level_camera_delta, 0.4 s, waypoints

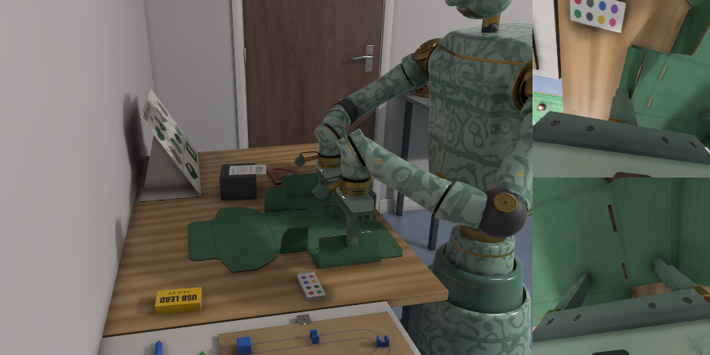R 165 580 1207, 0 100 0, -18 0 98, 110. L 179 526 909, 0 100 0, -17 0 99, 0. Base. Camera 595, -1 38 93, 100 3 0

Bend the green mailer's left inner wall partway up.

R501507501501500500501 L502499487501500500500 B500500500
